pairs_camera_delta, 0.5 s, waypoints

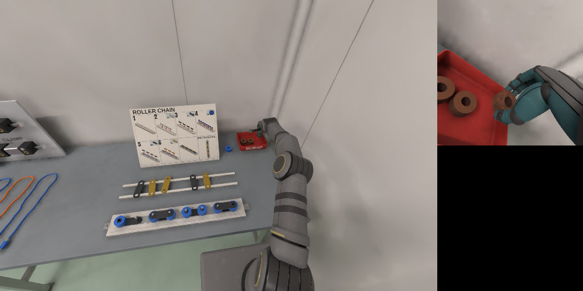R 238 -74 949, 2 57 82, 12 -81 57, 32, tips 12 15 105, 17 60 105, 3 61 105. Base. Head -8 43. Camera 669, 0 -73 -68

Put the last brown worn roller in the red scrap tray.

position x=-3 y=+29 z=+29 grip=-15 thumb thumb_x=+1 thumb_y=+15 thumb_z=-3 index index_x=+0 index_y=-9 index_z=-2 middle middle_x=+0 middle_y=-5 middle_z=-1 | base forward=+0 left=+0 turn_left=+0.0
